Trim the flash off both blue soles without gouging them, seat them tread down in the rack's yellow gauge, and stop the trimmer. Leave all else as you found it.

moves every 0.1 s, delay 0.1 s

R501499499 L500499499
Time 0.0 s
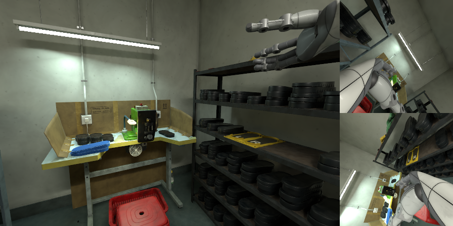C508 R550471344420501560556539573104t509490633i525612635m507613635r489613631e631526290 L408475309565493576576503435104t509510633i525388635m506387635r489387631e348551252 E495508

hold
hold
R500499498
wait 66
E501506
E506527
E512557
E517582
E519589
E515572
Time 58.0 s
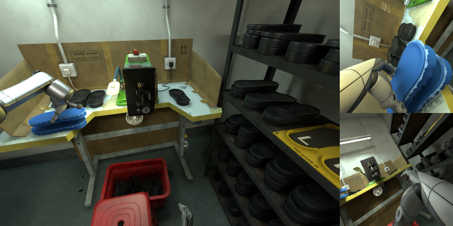C532 R494662313432521570560461570104t506461615i525642612m507643612r488643608e573647198 L353607417445583490529508405085t510500635i526399636m507399635r489453560e383553311 E500532

L524478488520504478500t499464499
L529480486520504476500t499464499
L532479485518504475500t499464499
L535477484516505473500t499464499
L537475482515505471500t499464499
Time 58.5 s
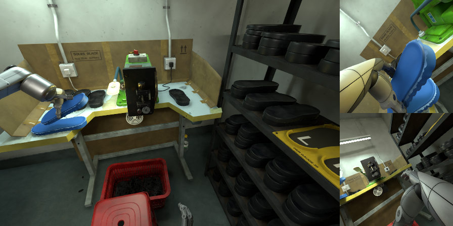C532 R494662313432521570560461570104t506461615i525642612m507643612r488643608e573647199 L367596413478595522529528409085t510501635i526400636m507399635r489453560e365550294 E500532

L537472480513505470500t499464499
L538469479511505470500t499464499
L537466478509505469500t499464499
L537464477507505469500t499464499
L535463477505505468500t499464499e490509480
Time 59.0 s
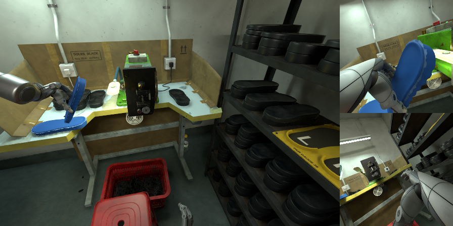C532 R494663313432521570560461570104t506461615i525642612m507643612r488643608e573647199 L388581404528586542537531413085t510501635i526400636m507399635r489453560e356550278 E500532

L534461477503505468500t499464499e492509482
L532461477502505467500t498464499
L531459476500505467500t498464499
L528460476498505468500t498464499
L525460477497504468500t498464499
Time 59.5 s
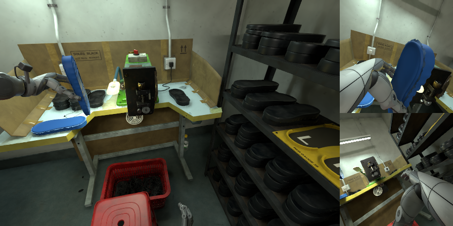C532 R494662313432522570560461570104t506461615i525642612m507643612r488643608e573647199 L407561393571556542543513411085t510501635i526400636m507399635r489453560e352552269 E500532

L523461478495504468500t498464499
L521462478494504468500t498464499
L520463479493504468500t498464499
L517465480492503469500t498465499
L515467481491503470500t497465499
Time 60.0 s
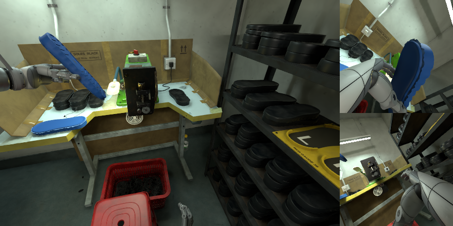C532 R494662313432521570560461570104t506461615i525642612m507643612r488643608e573647199 L419540381593512534536482408085t510501635i526400636m507399635r489453560e350556264 E500532

L513470481490503470500t497465499
L511471482489503470500t497465499
L509474484488503471500t497465499
L509476485488502472500t497465499
L508478486487502472500t497465499
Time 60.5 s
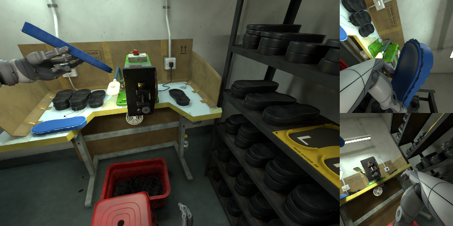C532 R494662313432521570560461570104t506461615i525642612m507643612r488643608e573647199 L424523373589468532513450414085t510501635i526400636m507399636r489453560e349557261 E500532

L507480487486502472500t497465499
L506482488486502473500t497465499
L505485489486502473500t496465499
L505488490485502473500t496465499i499518501
L505490492484502474500t496465499
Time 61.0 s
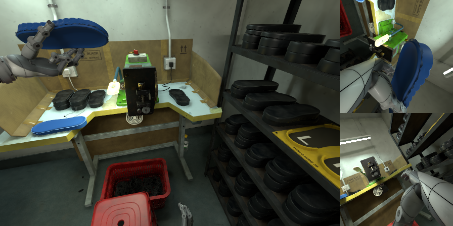C532 R494662313432521570560461570104t506461615i525642612m507643612r488643608e573647199 L426512367566438542480432429085t510501635i526400636m507399636r489453560e348556258 E500532

L505492493484501474500t496465499
L505495494484501474500t496465499
L505498495483501474500t496465499
L505499496482502475500t496465499
L506501497482501475500t496465499
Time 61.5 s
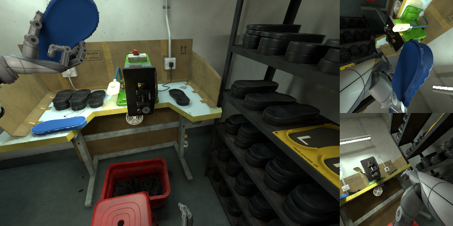C532 R494662313432521570560461570104t506461615i525642612m507643612r488643608e573647199 L427509365534429561445432451086t510501635i526399636m507399636r489453560e347553256 E500532

L507503498482501476500t496465499e502499505
L508507500482501476500t495465499m500517499e502501507
L509508501481501476500t495465499e503503510
L510510502481501476500t495465499e503505512
L511512502480501476500t495465499e503503512
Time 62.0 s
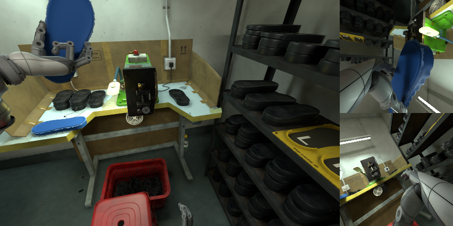C532 R494662313432522570560461570104t506461615i525642612m507643612r488643608e573647199 L428513366506444583417451472086t510501635i526399636m508399636r489453560e348553258 E500532

L512514503480501476500t495465498
L514515504480501476500t495465498
L515516505480501477500t495465499
L516519505479501477500t495465499
L518521505479501477500t495465499
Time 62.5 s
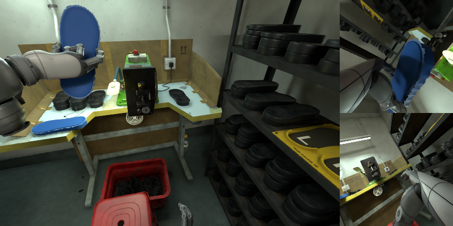C532 R494662313432522570560461570104t506461615i525642612m507643612r488643608e573647199 L434523369490478597402484486086t510501635i526400636m508399636r489453560e351556267 E500532

L520522506479501478500t495465499
L522523507479502478500t495465499
L523524507478502478500t495465499
L525525506478502478500t495465499
L527526507478502479500t495465499
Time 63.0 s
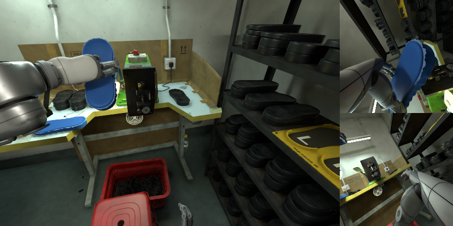C532 R494662313432522570560461570104t506461615i525642612m507643612r488643608e573647199 L443537373492521597403520488086t510501635i526400636m508399636r489453560e356565279 E500532

L529526507478502479500t495465499
L531527507477502479500t495465499
L532528507477503479500t495465499
L534528507477503480500t495465499
L536527507476503480500t495465499
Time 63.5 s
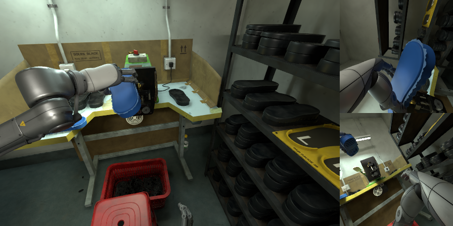C532 R493662313432522570560461570104t506461615i525642612m507643612r488643608e573647199 L459554377511558581416548477085t510501635i526400636m508399636r489453560e366576291 E500532

L538527506476504481500t495465499
L539527506476505481500t495465499
L540526506476506482500t495465499
L541524505475506483500t495465499
L542523505475507484500t495465499
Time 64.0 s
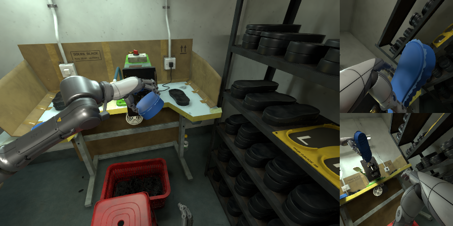C532 R493662313432522570560461570104t506461615i525642612m507643612r488643608e573647199 L480569379540578548432561458085t510501635i526400636m508399636r489453560e379587301 E500532

L543521505475508484500t495465499
L543519505474509485500t495465499
L542516506474511488500t495465499e535503521
L539512507475512490500t495465499
L533507507478512493500t495465499
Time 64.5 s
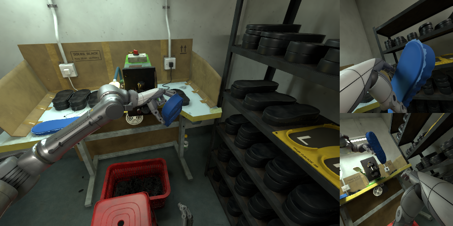C532 R493662313432522570560461570104t506461615i525642612m507643612r488643608e573647199 L503581381565576502440553440085t510501635i526400636m508399636r489453560e395592311 E500532

L526502506482512495500t495465499
L518498504487509497500t495465499
L510498502492505499500t495465499
L504498500497502500500t495465499
Lt495465499
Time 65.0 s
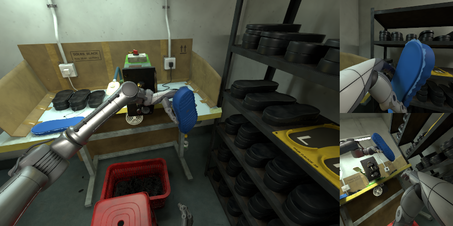C532 R493662313432521570560461570104t506461615i525642612m507643612r488643608e572647198 L515583382569565468433540438085t510501635i526400636m508399636r489453560e410589319 E500532

Lt495465499
Lt495465499
Lt495465499
Lt495465499
L499499500t495465499
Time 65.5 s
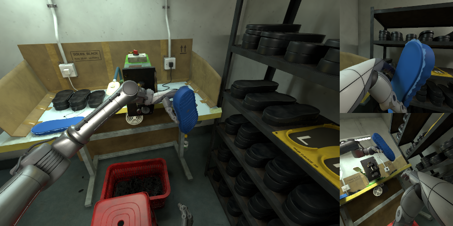C532 R493662313432521570560461570104t506461615i525642612m507643612r488643608e573647198 L515583382568565468433540438085t510501635i526400636m508399636r489453560e411589320 E500532

Lt495465499
Lt495465499
Lt495465499
Lt495465499
Lt495465499
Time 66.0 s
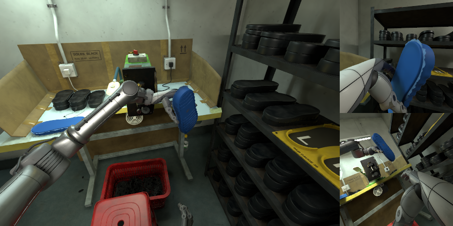C532 R493662313432521570560461570104t506461615i525642612m507643612r488643608e573647198 L515583383568565468433540438085t510501635i526400636m508399636r489453560e411589320 E500532

Lt495465499
Lt495465499 B500500503
Lt495465499 B500500512
L500499499t495465499 B500500525
Lt495465499 B500500539
